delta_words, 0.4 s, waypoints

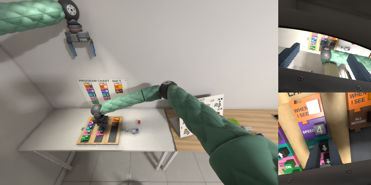R -298 718 422, -4 100 -2, 100 4 0, 19. L -343 185 606, 0 100 0, 100 0 0, 110. Camera 760, 0 63 77, 100 0 0

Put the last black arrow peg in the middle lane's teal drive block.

R down 4 tipaway 2 tipright 2 close 19 L right 1 away 1 tipaway 0
